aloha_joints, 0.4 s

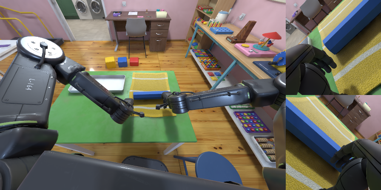R joints 97 34 -121 126 31 -67 103, 465 -66 66, 10 2 -99, 98 18 10, 50, tips 13 9 105, 17 71 105, 3 71 105, -11 72 102, -23 73 92. L joints 104 31 -135 138 32 -81 132, 402 121 50, 8 1 -100, -99 -15 -8, 49, tips 13 -8 104, 18 -70 105, 3 -71 105, -10 -71 102, -23 -73 92. Torso joints 642. Base. Head 8 52. Camera 128 11 546, 61 9 -78, 15 -99 0
[1.817, 0.534, -2.359, 2.415, 0.555, -1.418, 2.307, 0.61, 0.013, -0.008, 0.104, 0.018, -0.070, 0.105, 0.003, -0.071, 0.105, -0.010, -0.071, 0.102, -0.023, -0.073, 0.092, 1.693, 0.599, -2.105, 2.205, 0.545, -1.174, 1.791, 0.62, 0.013, 0.009, 0.105, 0.017, 0.071, 0.105, 0.003, 0.071, 0.105, -0.011, 0.072, 0.102, -0.023, 0.073, 0.092, 0.642, 0.000, 0.000, 0.000, 0.148, 0.900]

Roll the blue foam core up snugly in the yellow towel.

[1.827, 0.340, -2.394, 2.368, 0.608, -1.415, 2.460, 0.62, 0.013, -0.009, 0.104, 0.018, -0.071, 0.105, 0.003, -0.071, 0.105, -0.010, -0.071, 0.102, -0.023, -0.073, 0.092, 1.622, 0.686, -2.180, 2.323, 0.397, -1.241, 1.867, 0.62, 0.013, 0.008, 0.105, 0.017, 0.071, 0.105, 0.003, 0.071, 0.105, -0.011, 0.072, 0.102, -0.024, 0.073, 0.092, 0.642, 0.000, 0.000, 0.000, 0.148, 0.900]
